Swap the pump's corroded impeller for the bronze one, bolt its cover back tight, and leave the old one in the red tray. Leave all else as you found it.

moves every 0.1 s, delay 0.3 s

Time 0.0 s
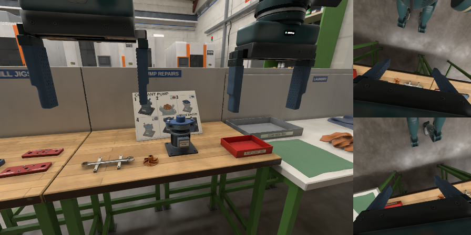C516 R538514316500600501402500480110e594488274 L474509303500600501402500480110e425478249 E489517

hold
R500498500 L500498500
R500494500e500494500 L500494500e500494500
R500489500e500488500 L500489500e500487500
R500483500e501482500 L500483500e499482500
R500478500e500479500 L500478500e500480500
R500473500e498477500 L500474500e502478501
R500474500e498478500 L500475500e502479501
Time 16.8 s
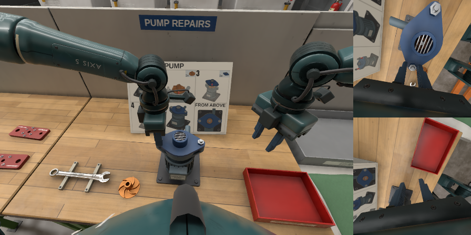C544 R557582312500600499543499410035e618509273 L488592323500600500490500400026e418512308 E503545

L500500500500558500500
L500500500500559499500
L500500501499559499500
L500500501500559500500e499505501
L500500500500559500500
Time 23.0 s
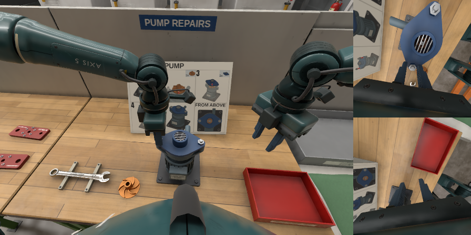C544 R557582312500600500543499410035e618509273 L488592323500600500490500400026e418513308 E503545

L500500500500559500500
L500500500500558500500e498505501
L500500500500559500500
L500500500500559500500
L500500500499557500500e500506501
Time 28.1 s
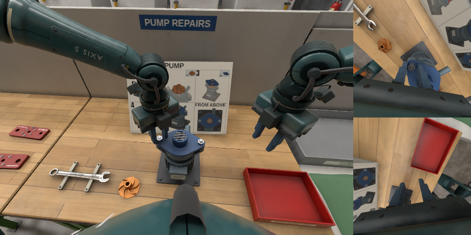C544 R557582312500600500543500410035e618509273 L488591323500600500581500558026e423501305 E503545

L499500500500558500500
L500500501500558499500
L500501500500559499500e496509502
L500500500500559500500
L500500500500559500500
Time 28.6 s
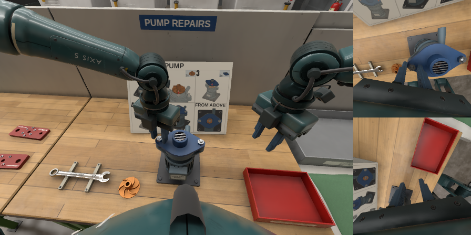C544 R557582312500600500543500410035e618509273 L488591323500600500589500455026e420508307 E503545

L500500500500559499500
L500500500500559499500e496507501
L500500500500559500500
L500500500500559500500
L500500500500558500500
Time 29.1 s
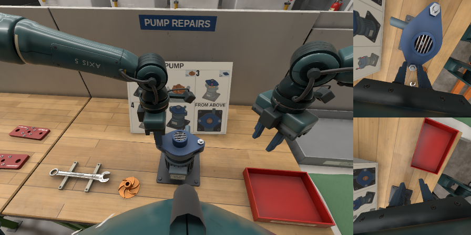C544 R557582312500600500543500410035e618509273 L488591323500600500501500400026e417513308 E503545

L500500501500558500500e498506501
L500500500500559500500
L500500500500559500500
L500500500499559500500e498505501
L500500500499557500500
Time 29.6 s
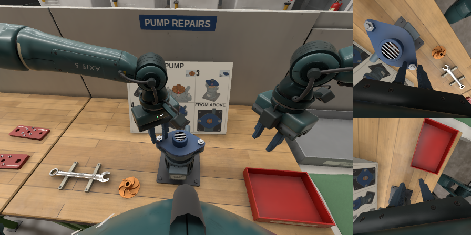C544 R557582312500600500543500410035e618509273 L488591323500600500407500462026e416517308 E503545

L500500500500547500500
L500501500500534500474
L500500500500518500500
L500500500500506500500
hold
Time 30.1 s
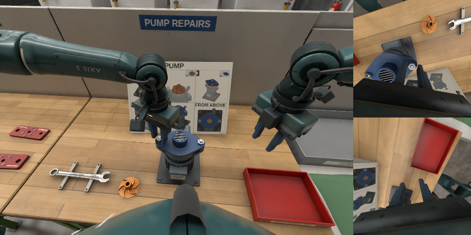C544 R557582312500600500543500410035e618509273 L488591323500600500420500559026e415520309 E503545

L499500501500498500500
L499500501500487500500e500495499
L499499501500474500500
L499499501500459500500
L499499500500447501500
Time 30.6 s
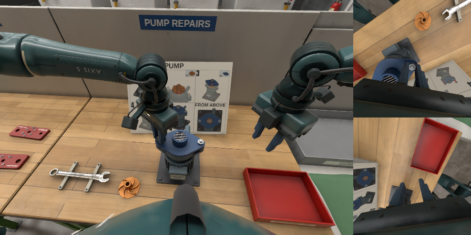C544 R557582312500600500543500410035e618509273 L488592323500600500430500571016e415521309 E503545

L499499500500441501500e502492499
L500499500501440501500
L500499500501441501500
L500499500500441500500e503491498
L500499500500441500500
